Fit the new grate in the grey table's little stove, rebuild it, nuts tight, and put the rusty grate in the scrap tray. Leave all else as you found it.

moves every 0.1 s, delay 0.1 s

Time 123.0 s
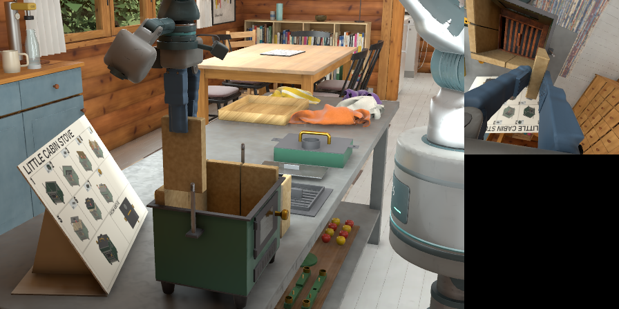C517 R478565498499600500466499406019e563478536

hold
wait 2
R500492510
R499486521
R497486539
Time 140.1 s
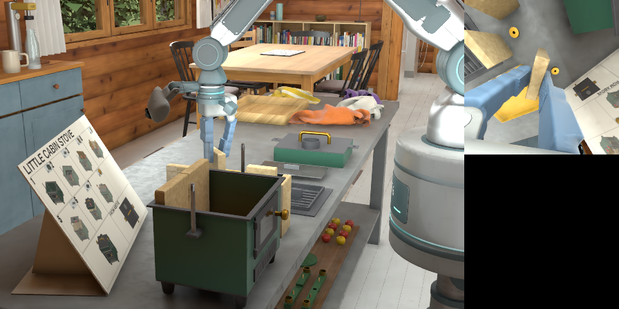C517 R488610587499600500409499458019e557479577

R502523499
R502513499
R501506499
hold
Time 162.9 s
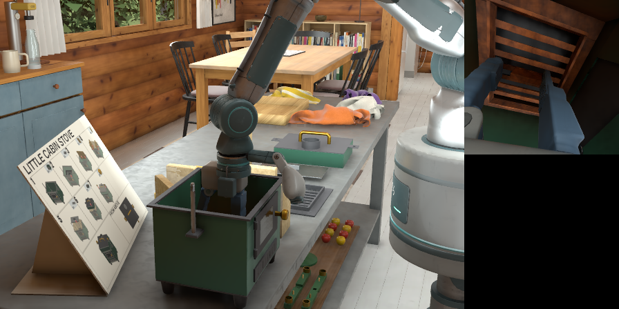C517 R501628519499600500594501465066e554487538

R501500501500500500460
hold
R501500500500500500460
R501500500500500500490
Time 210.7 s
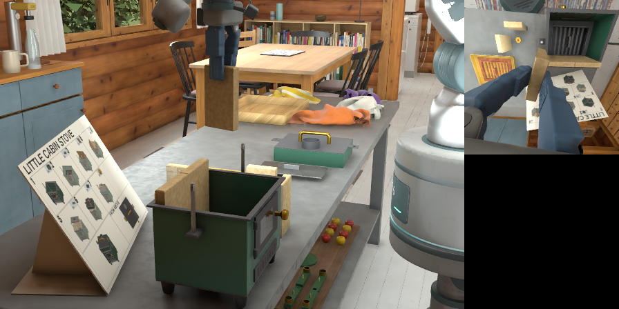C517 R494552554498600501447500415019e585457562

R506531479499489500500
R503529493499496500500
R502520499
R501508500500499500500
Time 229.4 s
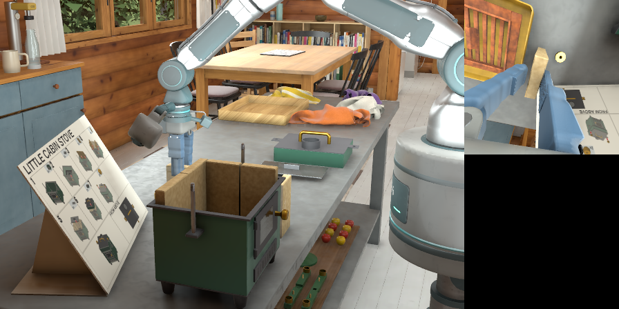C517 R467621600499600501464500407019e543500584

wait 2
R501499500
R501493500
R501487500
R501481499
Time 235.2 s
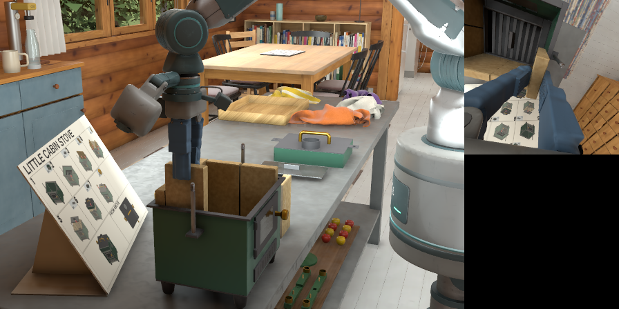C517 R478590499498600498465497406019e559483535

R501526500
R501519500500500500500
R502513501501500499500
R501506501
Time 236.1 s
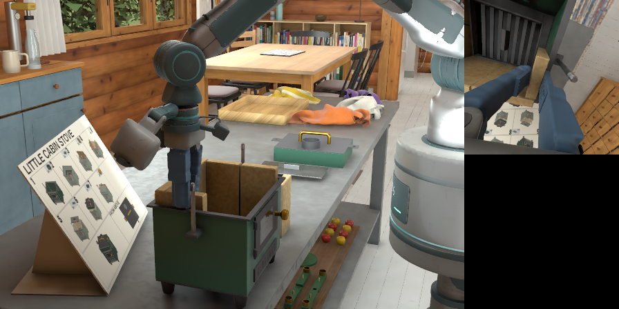C517 R478601498499600499465499406019e555489532

hold
hold
hold
hold
R501494500
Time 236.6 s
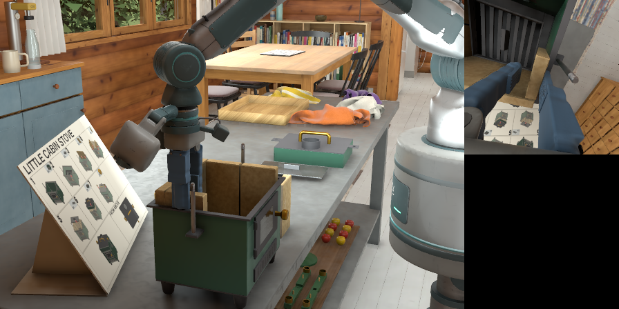C517 R478601498499600499465499406036e555490532

R500485498
R500470497
R501455499
R504450505500498500500
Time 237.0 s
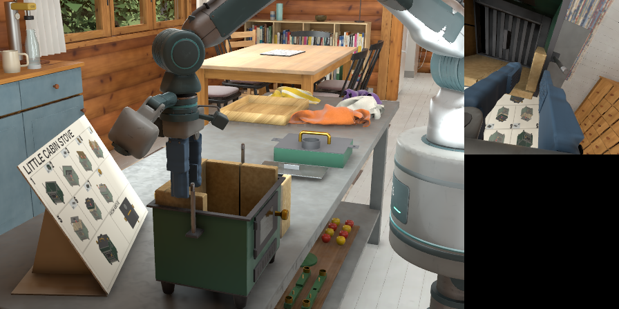C517 R478593497499600499465499406036e556488533

R509460513500493500500
R519477526500486500500
R529490539500478500500
R538497551500471500500
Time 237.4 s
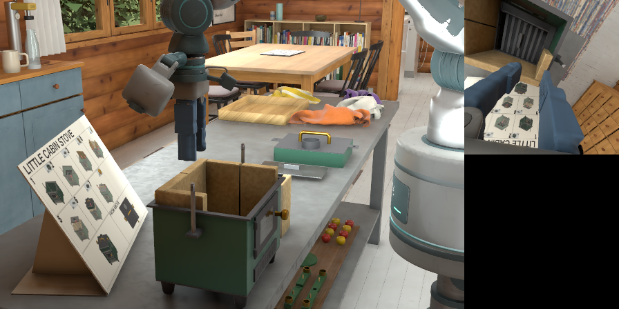C517 R482579504498600499478498403036e563478537

R541500557501468500500
R542500558501467500500
R542501558501467500500
R543501558501467499500
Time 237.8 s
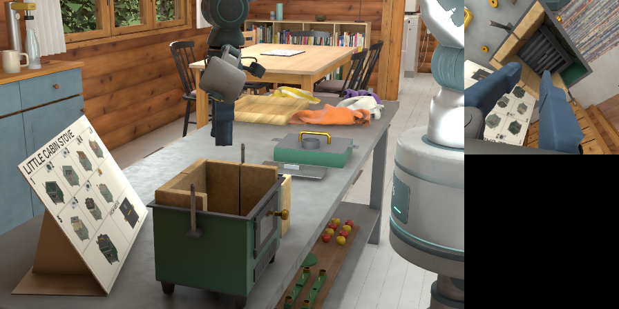C517 R498579526498600499522499403036e575464548

R543501559502467499500
R542501559502467500500
R542504558502467500500
R542514558502467499500
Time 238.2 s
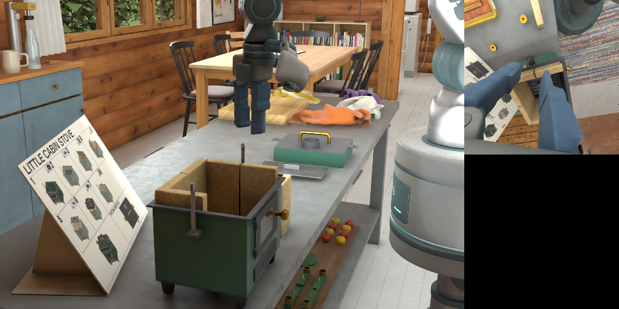C517 R515579549498600499564501423036e588455559

R541531557502468499500
R537548551502471499500
R529561540501478499500
R519561525501486499500
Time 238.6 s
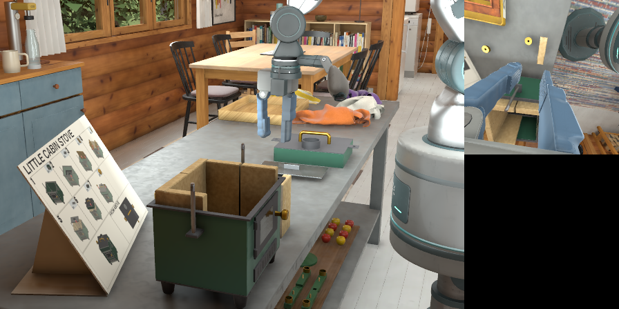C517 R531592570498600500590502457036e592453567

R509551512
R504535503502498500500
R502520500
R501509500
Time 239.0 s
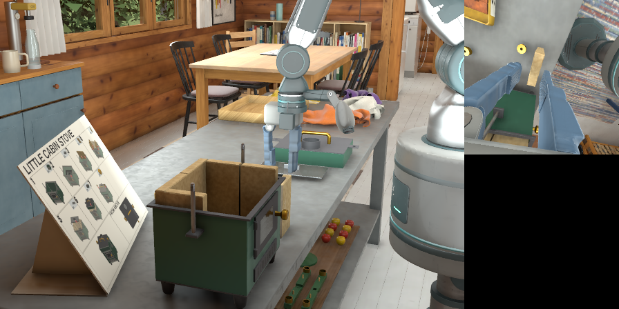C517 R534611575499600501594501465036e578461571

hold
hold
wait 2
R501501499
R501502498
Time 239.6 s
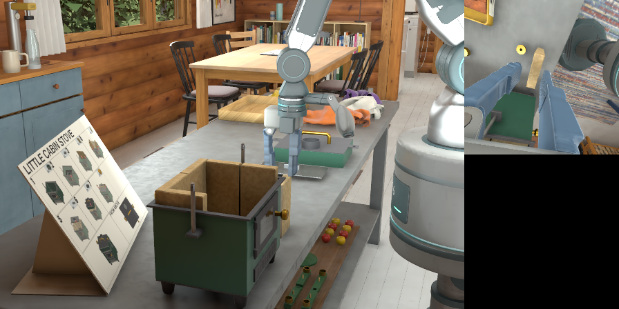C517 R534612575499600501594501465036e576462571

hold
hold
hold
R500514500
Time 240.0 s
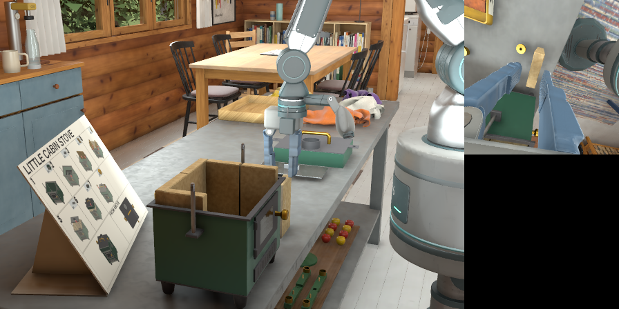C517 R534612574499600501594501465036e576462570

R500527501499501500500
R499527501
R497515502
R498505501
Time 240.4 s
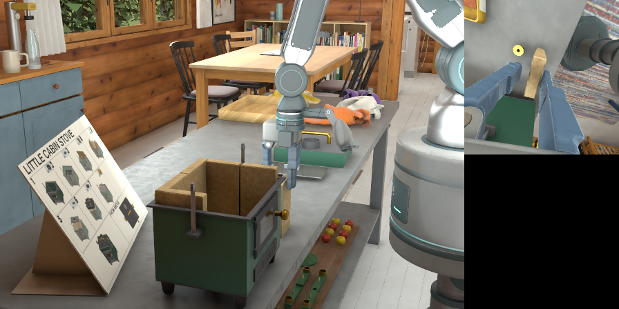C517 R534620575499600500593501464036e569467571

hold
hold
R501501500500500500464
hold
hold
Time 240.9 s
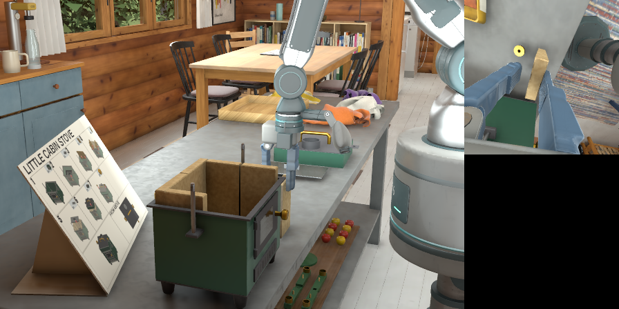C517 R533621575499600500593501464036e567468572

hold
hold
hold
R501499500
R501493500
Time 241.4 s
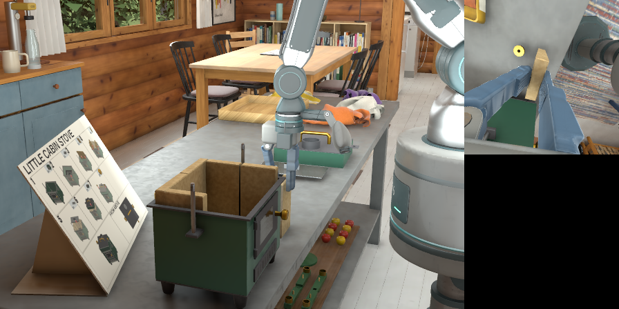C517 R533621575499600500593501464019e567469572

R501487499
R501482499
R500482500
R500488500
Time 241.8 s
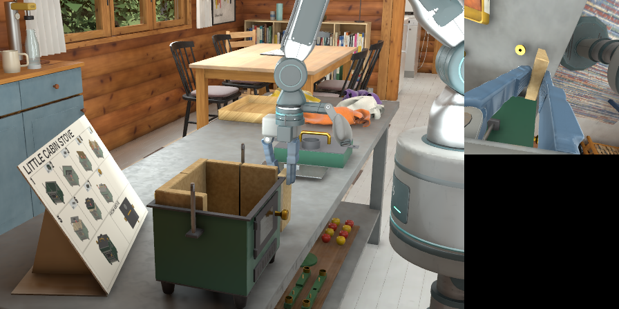C517 R533616575499600500593501464019e571466571

R500495500
hold
hold
R501490500
R501477500
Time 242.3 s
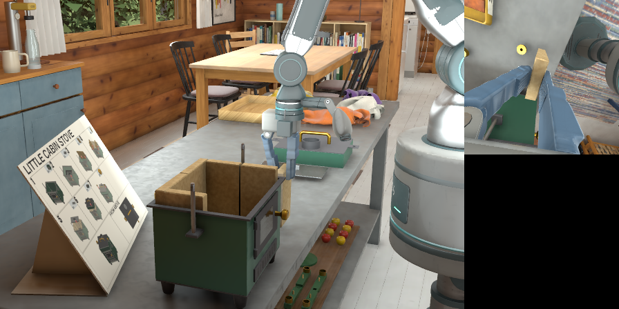C517 R533614575499600500593501464019e573464571

R501458500
R501444500500500501500
R499433499
R498430495500502501500
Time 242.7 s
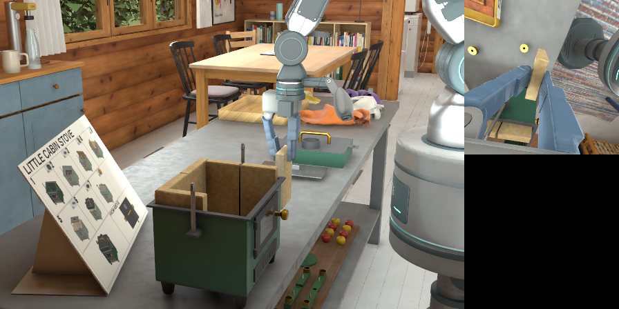C517 R533599575499600500593501464019e586456570

R493430482500509500500
R487433467500518500500
R480443451500526500500
R476457440500531500500
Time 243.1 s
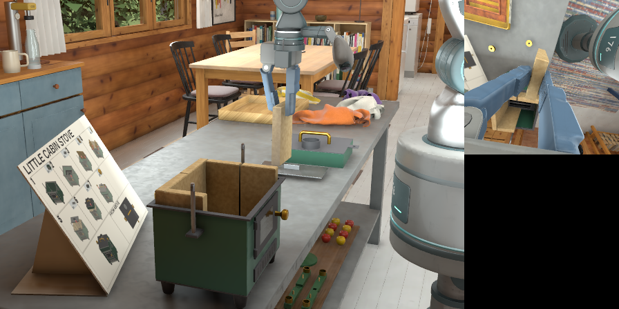C517 R531571569499600500588501453019e606449566

R473476434499534501500
R473490433499535501500
R474498434498536501500
R474500434498536501500
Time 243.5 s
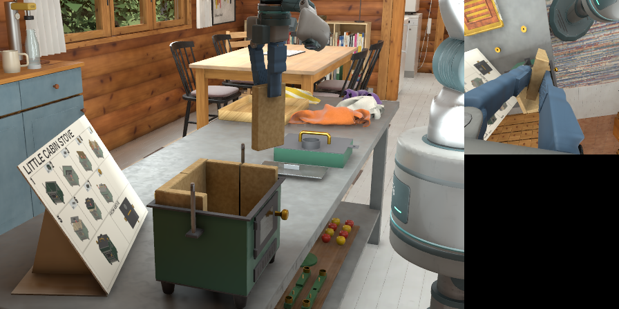C517 R520559544499600501558501419019e602450560

R474500434498535501500
R474500434499535501500
R473500434499535501500
R474501435499535500500
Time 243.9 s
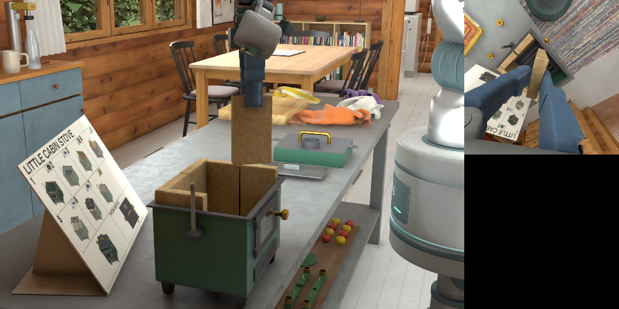C517 R509559518500600501512501401019e590456549

R478501443498530501500
R483502456498524501500
R490505474499514501500
R496510489499507501500
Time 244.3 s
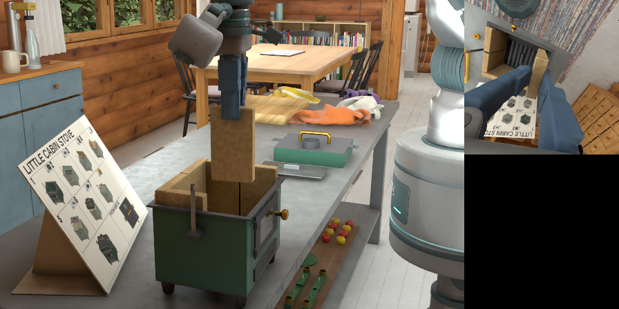C517 R500560495500600500471499404019e580464538

R499511497
R501508500
R501504501
hold
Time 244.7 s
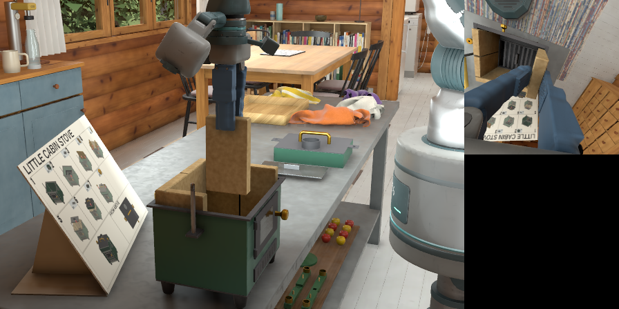C517 R498563492499600499465498406019e578466536

hold
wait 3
R502499502
hold
hold
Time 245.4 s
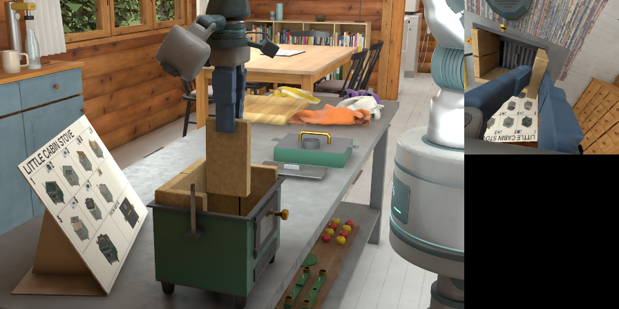C517 R498564492499600499465498406019e577466536

hold
R501506501501500499500
R501513501
R499517502
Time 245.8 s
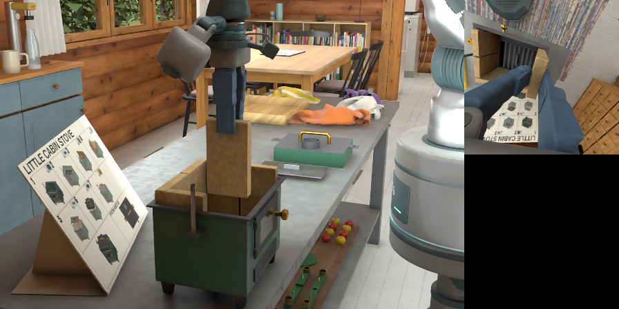C517 R498565492500600499465499406019e577467536

R498517503
R498518503
R500522502
R501530500499500501500
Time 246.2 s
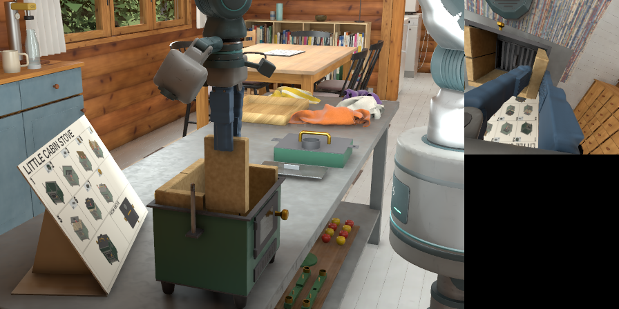C517 R497573492500600499465499406019e574469534

R502538499
R502541499499500500500
R501538498499500500500
R501533499
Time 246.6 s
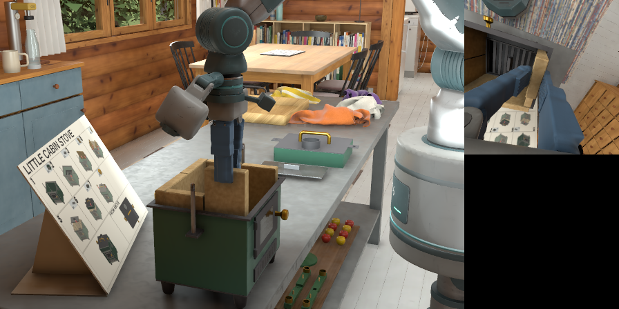C517 R497589492499600498465498406019e570474532

R501526500
R501519501501500500500
R501513501
R501507500501500500500
